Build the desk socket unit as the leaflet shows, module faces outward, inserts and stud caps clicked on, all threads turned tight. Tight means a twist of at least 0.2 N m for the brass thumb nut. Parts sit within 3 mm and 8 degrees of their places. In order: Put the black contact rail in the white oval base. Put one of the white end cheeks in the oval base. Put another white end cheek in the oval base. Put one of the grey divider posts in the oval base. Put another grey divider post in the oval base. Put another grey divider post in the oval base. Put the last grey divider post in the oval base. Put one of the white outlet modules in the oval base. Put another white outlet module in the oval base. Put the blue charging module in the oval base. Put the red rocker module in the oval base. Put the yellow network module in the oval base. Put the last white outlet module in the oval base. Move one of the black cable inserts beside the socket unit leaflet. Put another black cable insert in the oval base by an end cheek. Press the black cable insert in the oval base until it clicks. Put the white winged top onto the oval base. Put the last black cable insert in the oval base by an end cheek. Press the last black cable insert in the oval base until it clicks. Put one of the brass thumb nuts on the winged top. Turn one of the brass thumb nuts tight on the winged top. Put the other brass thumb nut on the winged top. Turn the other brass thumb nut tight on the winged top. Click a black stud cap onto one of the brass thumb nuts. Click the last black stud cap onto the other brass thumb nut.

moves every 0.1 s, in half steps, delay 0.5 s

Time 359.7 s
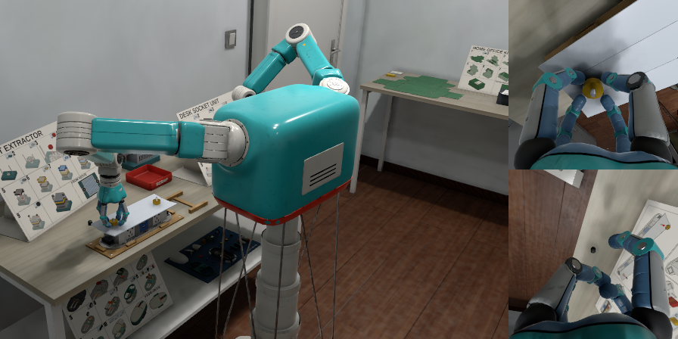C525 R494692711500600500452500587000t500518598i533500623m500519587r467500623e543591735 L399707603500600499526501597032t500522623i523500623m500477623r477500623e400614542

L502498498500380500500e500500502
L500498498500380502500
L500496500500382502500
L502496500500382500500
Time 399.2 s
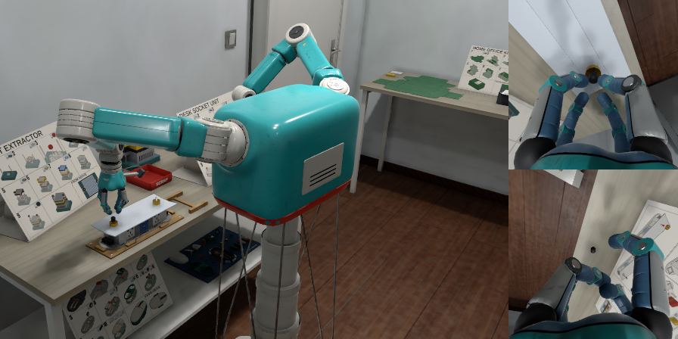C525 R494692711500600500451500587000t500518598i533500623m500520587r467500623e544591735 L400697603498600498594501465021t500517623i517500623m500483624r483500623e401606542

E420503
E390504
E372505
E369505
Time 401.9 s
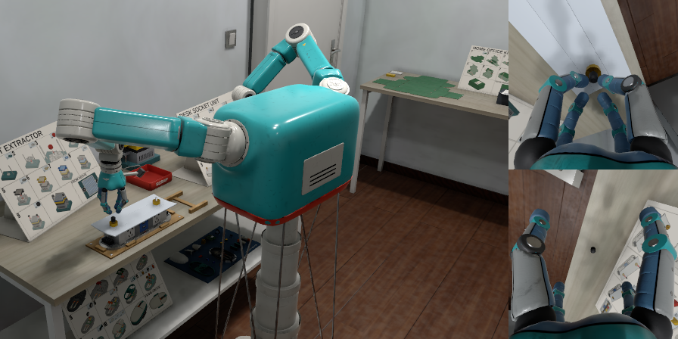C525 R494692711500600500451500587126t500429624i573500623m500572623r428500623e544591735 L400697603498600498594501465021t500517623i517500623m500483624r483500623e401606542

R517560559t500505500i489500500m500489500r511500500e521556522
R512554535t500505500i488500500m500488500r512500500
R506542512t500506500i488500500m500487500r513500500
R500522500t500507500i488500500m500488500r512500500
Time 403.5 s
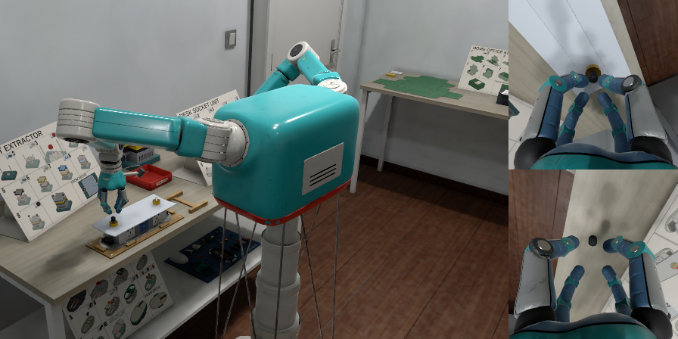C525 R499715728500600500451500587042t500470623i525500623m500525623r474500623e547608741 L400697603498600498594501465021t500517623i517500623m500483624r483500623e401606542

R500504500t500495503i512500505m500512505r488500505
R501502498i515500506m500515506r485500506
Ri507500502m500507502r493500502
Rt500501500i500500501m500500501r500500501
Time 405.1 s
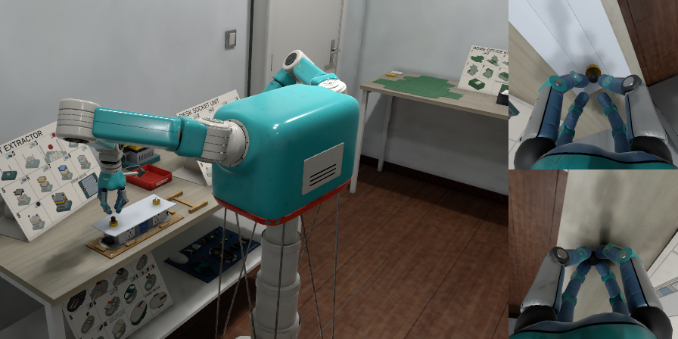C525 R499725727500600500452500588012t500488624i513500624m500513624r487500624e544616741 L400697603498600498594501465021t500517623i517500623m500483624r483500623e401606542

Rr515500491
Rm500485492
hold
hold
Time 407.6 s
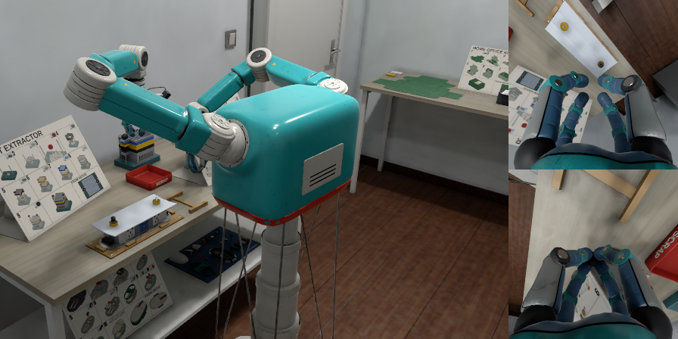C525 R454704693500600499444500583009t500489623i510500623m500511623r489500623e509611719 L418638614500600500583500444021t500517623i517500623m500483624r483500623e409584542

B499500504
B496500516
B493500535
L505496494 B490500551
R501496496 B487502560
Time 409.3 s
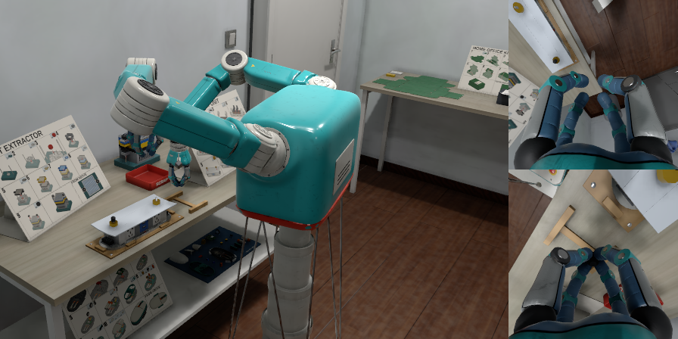C525 R441704664500600500421500562009t500489623i510500623m500511623r489500623e486611706 L431638578500600500596500472021t500517623i517500623m500483624r483500623e445584507

hold
hold
hold
R489490486 B500500500
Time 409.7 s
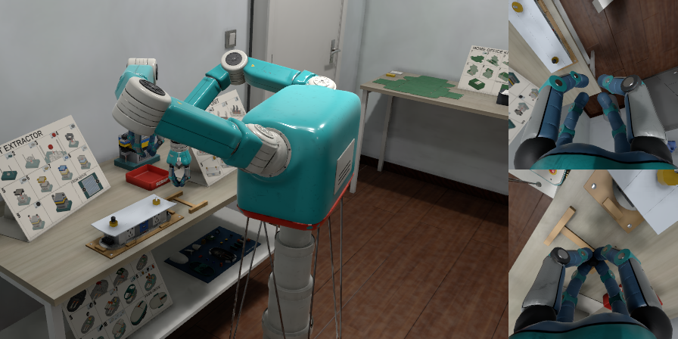C525 R442703664499600500421500561009t500489623i510500623m500511623r489500623e486611706 L432638578500600500596500473021t500517623i517500623m500483624r483500623e445584507

R476482465501498502500
R463468440502496503500
R450462430 L502498499
R443464423503496500500
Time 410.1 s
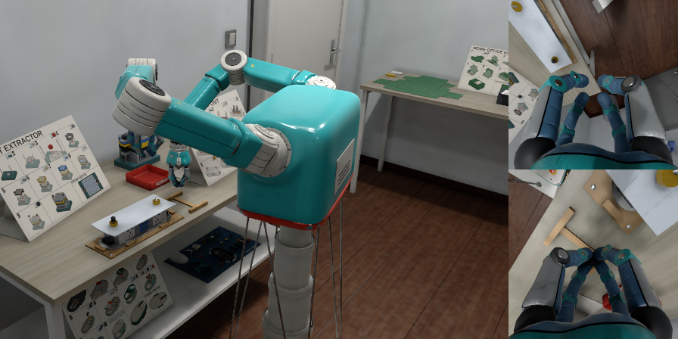C525 R441704663500600500421500561009t500489623i510500623m500511623r489500623e486611705 L432638577500600500596500473021t500517623i517500623m500483624r483500623e446584506

R448472427e481512414
R470500453501498502500 L503496500
R490526483
R499524498
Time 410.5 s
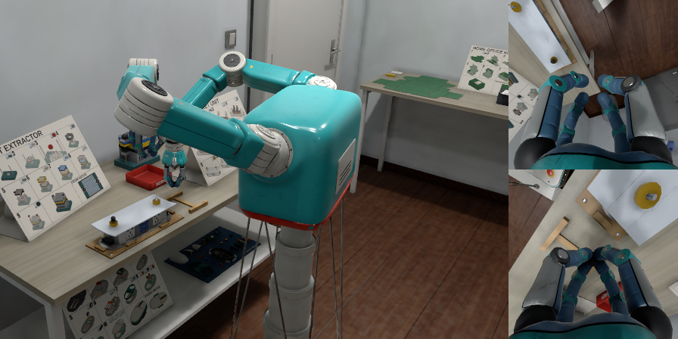C525 R437700656499600501420498560009t500489623i510500623m500511623r489500623e483611699 L433638577500600500596500473021t500517623i517500623m500483624r483500623e446584506

hold
hold
hold
R503498500 L503498498
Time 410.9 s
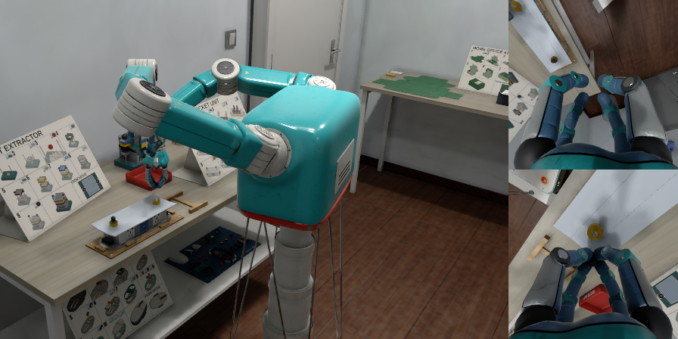C525 R426696642499600502419497558009t500489623i510500623m500511623r489500623e479615683 L432638577500600500596500473021t500517623i517500623m500483624r483500623e446584506

hold
hold
hold
R502498499500498500500
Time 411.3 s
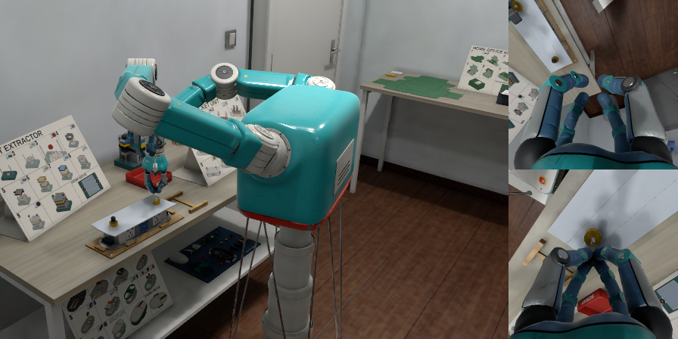C525 R425699642498600502419497558009t500489623i510500623m500511623r489500623e478617683 L432638578500600500596500473021t500517623i517500623m500483624r483500623e446584507

L503496498
hold
hold
R503502488
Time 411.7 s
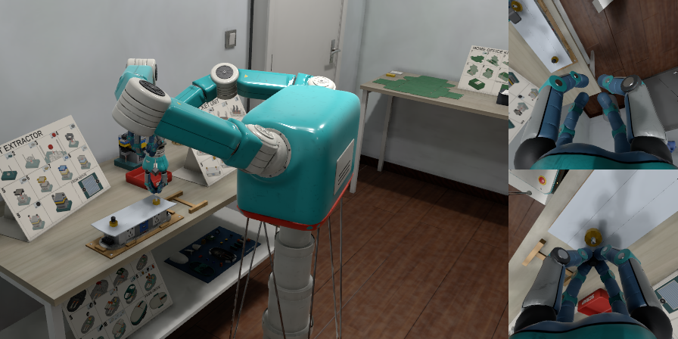C525 R425700642498600502419497558009t500489623i510500623m500511623r489500623e478617683 L432638577500600500596500473021t500517623i517500623m500483624r483500623e446584506

R504510479
R502512483
R501510494
R502510499
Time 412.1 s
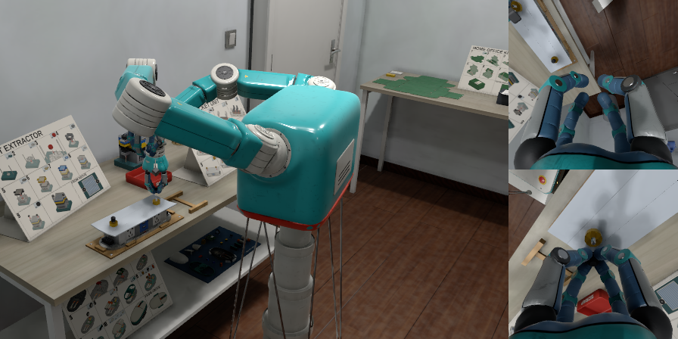C525 R425700642498600502418497558009t500489623i510500623m500511623r489500623e479617683 L432638577500600500596500473021t500517623i517500623m500483624r483500623e446584506

R503510500
hold
hold
hold
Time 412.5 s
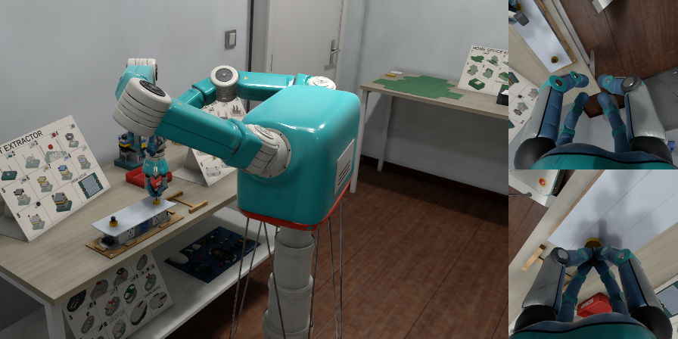C525 R426702639498600502418497558009t500489623i510500623m500511623r489500623e478619680 L432638577500600500596500473021t500517623i517500623m500483624r483500623e446584506

hold
hold
hold
R502496499
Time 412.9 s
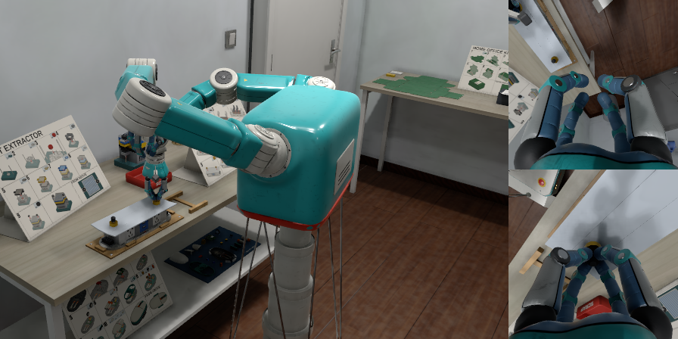C525 R426704639498600502418497558009t500489623i510500623m500511623r489500623e478621680 L432638577500600500596500473021t500517623i517500623m500483624r483500623e446584506

hold
R502496499t500509496i485499491m499485491r514499492
hold
Rt500510494i483499489m499483489r517499490
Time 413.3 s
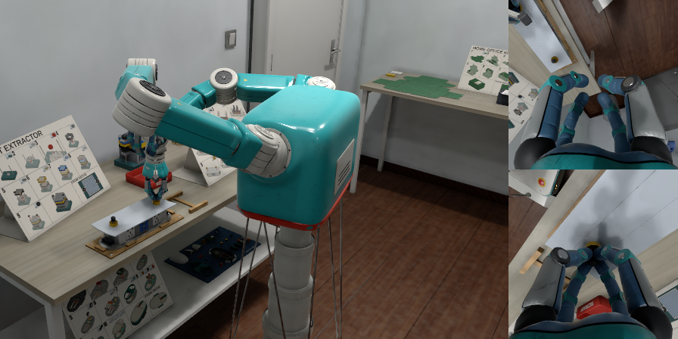C525 R426704639498600502418497558009t500489623i510500623m500511623r489500623e478621680 L432638577500600500596500473021t500517623i517500623m500483624r483500623e446584506

R500500500t500511494i482499489m499482490r518499490
R500504500i483499489m499483490r517499490
R502506499499500498500i482499489m499482489r518499489
R502506499
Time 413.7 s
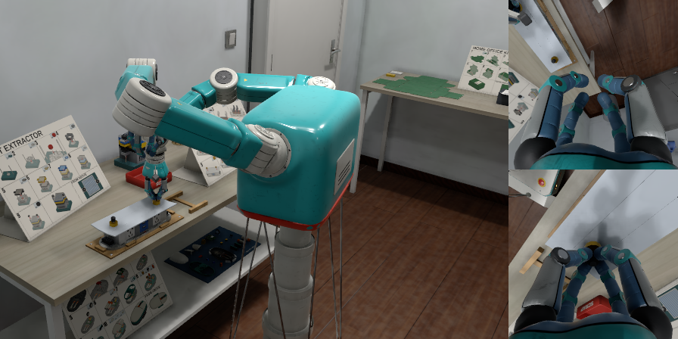C525 R426704639498600502418497558009t500489623i510500623m500511623r489500623e478621680 L432638577500600500596500473021t500517623i517500623m500483624r483500623e446584506

R503506500
R503508500
R503512500t500512494i482499489m499481489r519499489
R502514499500500500500t500512493i481499488m499481489r519499489
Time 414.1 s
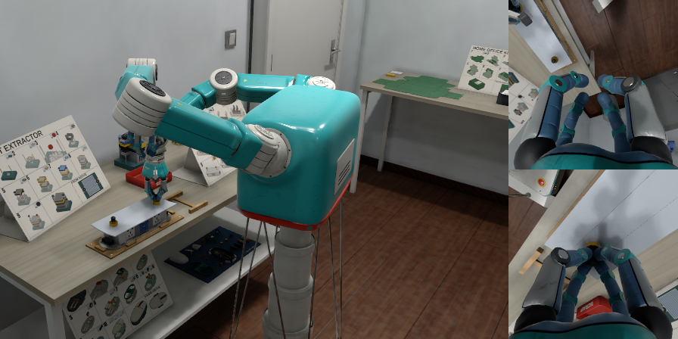C525 R426704639498600502418497558008t500489623i510500623m500511623r489500623e478621680 L432638577500600500596500473021t500517623i517500623m500483624r483500623e446584506

R502514499i481499488m499481488r519499488
Ri482499489m499481489r519499488
R503508500t500513493i482499489m499481488r520499488
R503502500t500514492i481499488m499479487r522499487
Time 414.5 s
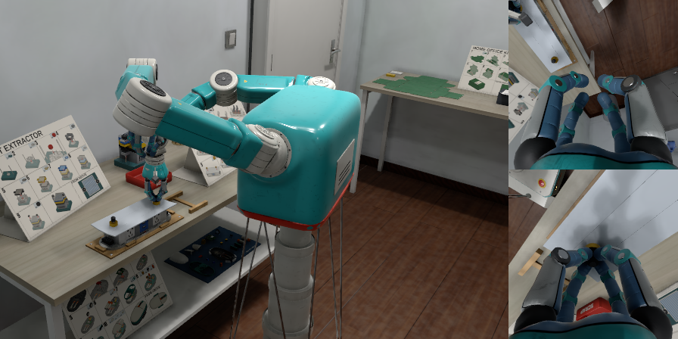C525 R426705639499600501418498558008t500489623i510500623m500511622r489500623e478622680 L432638577500600500596500473021t500517623i517500623m500483624r483500623e446584506

R503496500i480499487m499478486r523499486
R503492500i480499486m499478486r523499485
R503492500i480499486m499479486r523499485
R502492499i480499487m498479487r522499486
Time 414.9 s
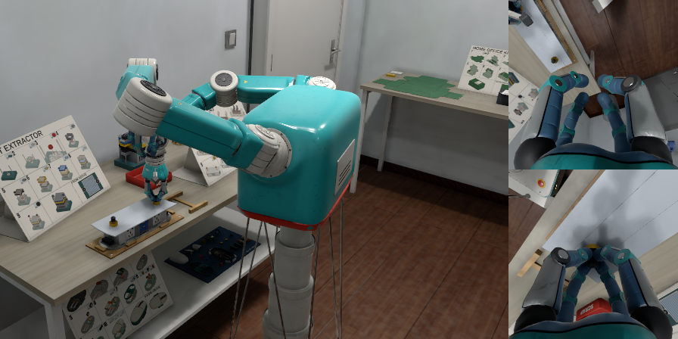C525 R425706639498600501418498558008t500489623i509500622m500510622r488500623e478623680 L432638577500600500596500473021t500517623i517500623m500483624r483500623e446584506

Ri480499487m498479487r522499487
Ri480499487m498479487r521499487
Rt500511494i484499491m499484491r517499490 L503498500
Rt500504498i494500497m500494497r506500497
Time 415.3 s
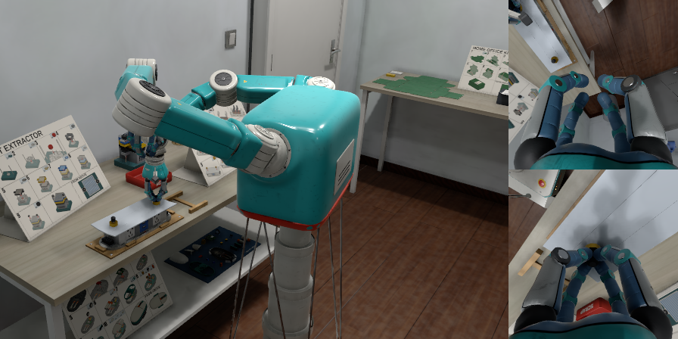C525 R426705639499600501418498558008t500489623i510500622m500511622r489500623e478622680 L432638577500600500596500473021t500517623i517500623m500483624r483500623e446584506

Rt500499500i501500500m500501500r499500500
Rt500498500i502500500m500502500r498500500
Rt500497499i503500499m500503499r497500499
Rt500496499i504500499m500504499r497500499
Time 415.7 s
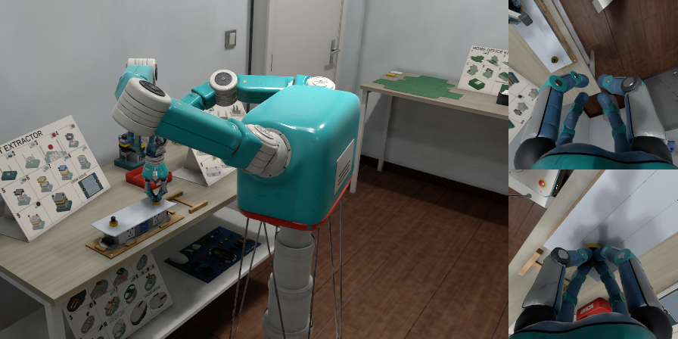C525 R426705639499600501418498558008t500489623i510500622m500511623r489500623e478622680 L432638577500600500596500473021t500517623i517500623m500483624r483500623e446584506

Rt500488500i512500500m500512500r488500499
Rt500481501i520500501m500519501r481500500
Rt500479501i523500501m500522501r479500501
hold
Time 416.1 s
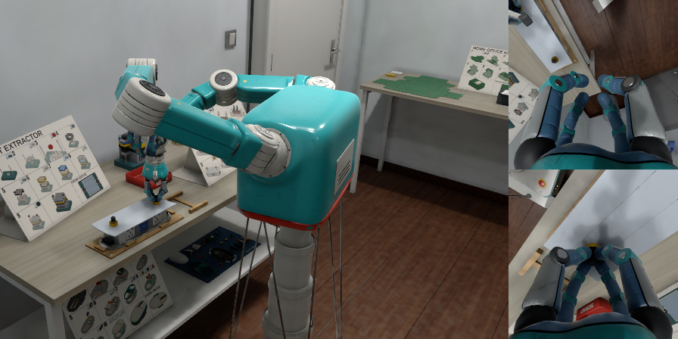C525 R426705639499600501418498558012t500487623i512500623m500513623r486500624e478622680 L432638577500600500596500473021t500517623i517500623m500483624r483500623e446584506

Rr491500500
hold
hold
hold
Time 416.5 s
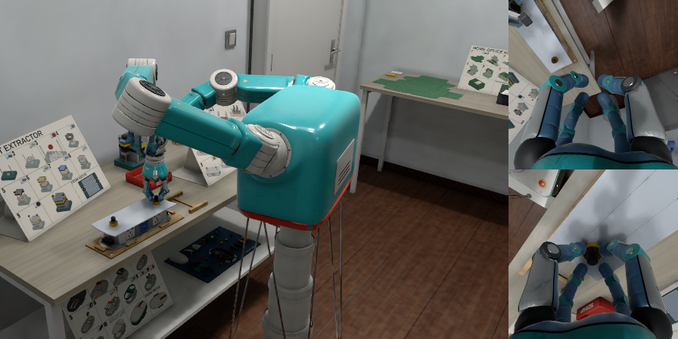C525 R426705639499600501418498558034t500476623i522500623m500523623r477500623e478622680 L432638577500600500596500473021t500517623i517500623m500483624r483500623e446584506

hold
hold
R503496500
R503486500
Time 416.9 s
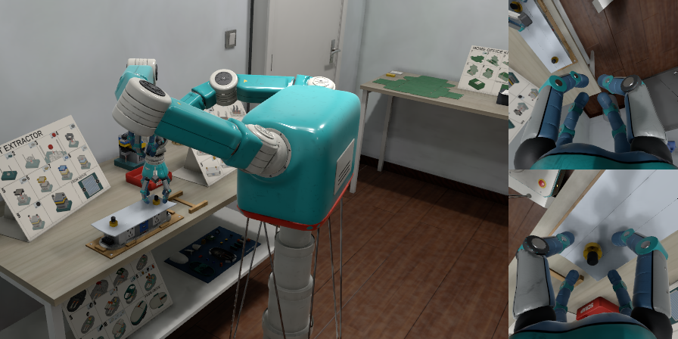C525 R426705639499600501418498558063t500462624i538500623m500538623r462500623e478622680 L432638577500600500596500473021t500517623i517500623m500483624r483500623e446584506

R500470500
R502448499
R506432498e503452508
R518422494e508436511
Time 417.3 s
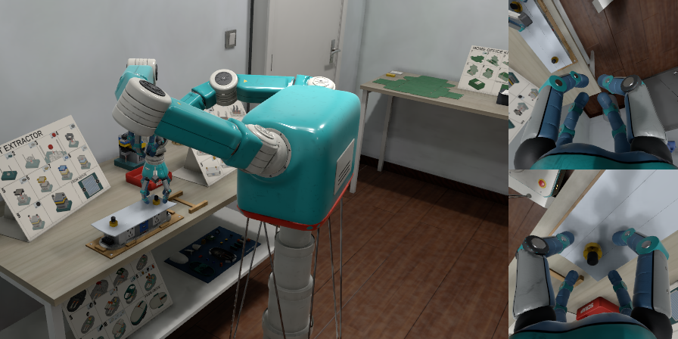C525 R426705639499600501418498558064t500461624i539500623m500539623r461500623e478622680 L432638577500600500596500473021t500517623i517500623m500483624r483500623e446584506

R533416490
R549416486
R558422484
R551438484
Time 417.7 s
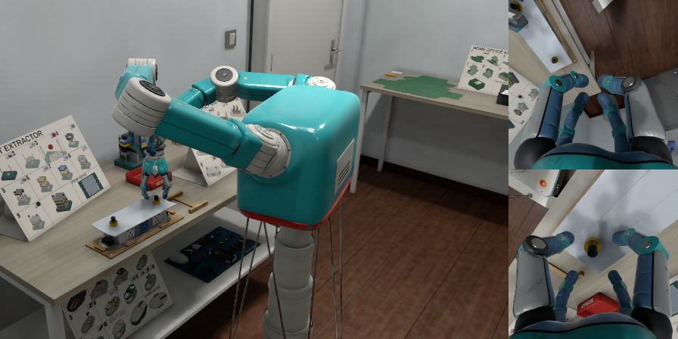C525 R426699639499600501418498558064t500461624i539500623m500539623r461500623e478618681 L432638577500600500596500473021t500517623i517500623m500483624r483500623e446584506

R536456488
R520476493
R507490500
hold
